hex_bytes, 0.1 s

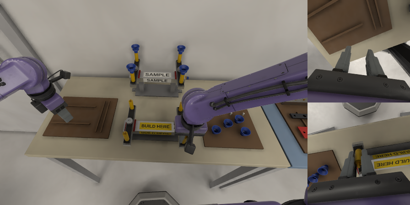R 115 508 221, 0 100 0, -100 0 4, 17. L -338 462 295, 0 100 0, 80 0 -60, 38. Base. Camera 1464, 0 79 61, 100 0 0

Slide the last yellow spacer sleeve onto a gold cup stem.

800800800800800800AE380080080080080080099C800800800
